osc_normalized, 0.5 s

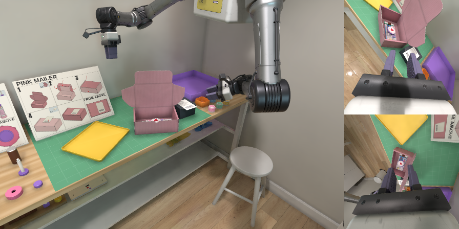R 485 -162 384, 2 24 -97, 27 -93 -23, 30. L 57 52 231, 71 -56 -43, -42 -83 37, 30. Base. Camera 557 866 664, -30 -80 -51, -94 34 3

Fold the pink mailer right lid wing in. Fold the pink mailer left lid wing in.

[-0.124, -0.098, -0.512, -0.227, 0.188, -0.401, 0.37, -0.082, -0.637, -0.088, 0.387, -0.008, 0.231, 0.35, 0.000, 0.000, 0.000]
